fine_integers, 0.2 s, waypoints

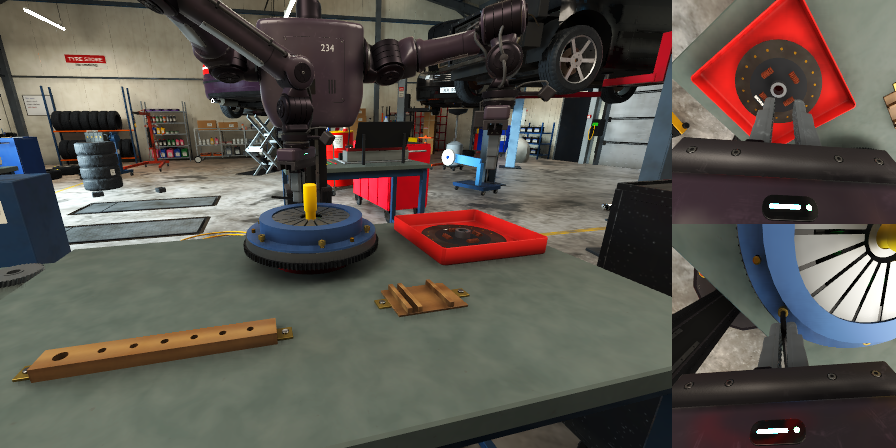R 269 -71 961, 0 0 -100, 82 -57 0, 6. L 423 350 1046, 0 0 -100, 77 -63 0, 20. Base. Camera 1068 -154 1135, -93 21 -29, 22 98 -1
26863,-7138,96148,-27830,-14565,33,557,42344,34976,104582,28381,13440,2,2000,0,0,0

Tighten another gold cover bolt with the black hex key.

26871,-7113,96158,-27837,-14551,22,0,42337,34998,104570,28379,13439,0,2000,2,-12,0
